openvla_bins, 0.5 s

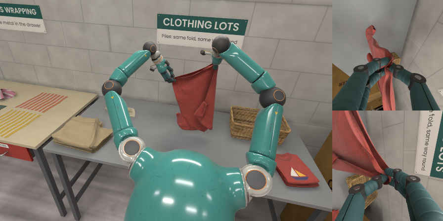R 264 -254 1031, 16 8 98, 17 -98 5, 0, tips 0 -8 145, 12 1 146, -12 4 146. L 40 -185 1157, 54 60 60, 25 -79 57, 0, tips 0 8 145, 12 -4 147, -12 -3 148. Base. Camera 828, 4 -85 -52

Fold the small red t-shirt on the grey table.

135 117 150 132 129 126 1 128 128 128 128 128 128 128 128 128 114 71 118 173 86 141 1 128 128 128 128 128 128 128 128 128 128 128 128
